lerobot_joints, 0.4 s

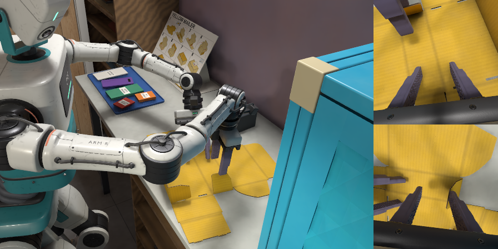R joints 84 16 -83 64 88 -87 42, 561 -64 72, -1 13 -99, 11 -99 -13, 59. L joints 72 32 -82 82 97 -63 -46, 519 40 19, 1 -51 -86, -100 0 -1, 60. Torso joints 326. Base. Camera 285 -853 780, 17 81 -56, 98 -20 2
{"right_j1.pos": 83.7, "right_j2.pos": 16.1, "right_j3.pos": -83.2, "right_j4.pos": 64.4, "right_j5.pos": 88.2, "right_j6.pos": -87.0, "right_j7.pos": 41.5, "right_grip.pos": 46, "left_j1.pos": 71.9, "left_j2.pos": 31.7, "left_j3.pos": -82.5, "left_j4.pos": 81.9, "left_j5.pos": 96.6, "left_j6.pos": -62.9, "left_j7.pos": -46.0, "left_grip.pos": 47, "t1.pos": 325.8, "forward.pos": 0.0, "left.pos": 0.0, "turn_left.pos": 0.0}

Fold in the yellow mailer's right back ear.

{"right_j1.pos": 79.3, "right_j2.pos": 15.8, "right_j3.pos": -82.5, "right_j4.pos": 63.3, "right_j5.pos": 87.6, "right_j6.pos": -82.2, "right_j7.pos": 40.0, "right_grip.pos": 47, "left_j1.pos": 71.5, "left_j2.pos": 31.5, "left_j3.pos": -83.0, "left_j4.pos": 81.9, "left_j5.pos": 96.0, "left_j6.pos": -62.7, "left_j7.pos": -45.8, "left_grip.pos": 47, "t1.pos": 325.0, "forward.pos": 0.0, "left.pos": -0.1, "turn_left.pos": 0.0}
